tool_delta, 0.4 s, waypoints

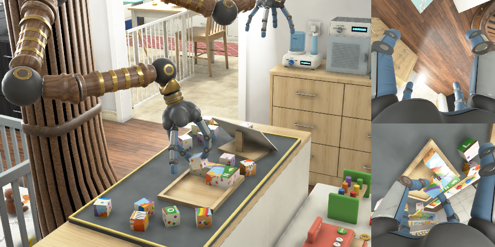R 7 692 1459, 32 93 -18, 81 -37 -45, 36, tips 0 -27 179, 131 0 168, 0 29 179, -132 0 168. L 384 511 2456, 0 100 0, -39 0 -92, 195, tips 0 110 179, 110 0 179, 0 -110 179, -110 0 179. Base. Camera 801, -1 37 93, 100 4 0

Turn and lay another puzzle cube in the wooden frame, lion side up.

R501493513499499501485t500504499i500500500m500495498 L500500500 B500500500
